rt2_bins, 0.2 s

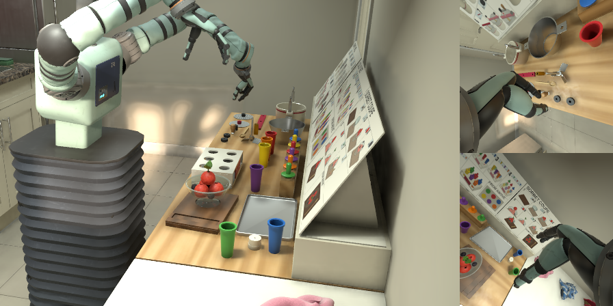R 480 -290 463, 0 0 -100, 100 0 0, 81, tips 13 -10 103, 18 89 104, 3 90 105. L 456 368 189, -47 -2 -88, -56 -77 31, 8, tips 12 -24 105, 13 -54 106, 5 -37 62. Base. Camera 763 -1495 697, -16 92 -36, 98 19 3

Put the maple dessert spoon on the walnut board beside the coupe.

0 128 128 128 128 128 128 0 128 128 128 128 128 128 128 128 128 131 154 125 137 114 84 230 128 128 128 128 128 128 128 128 128 128 128 128
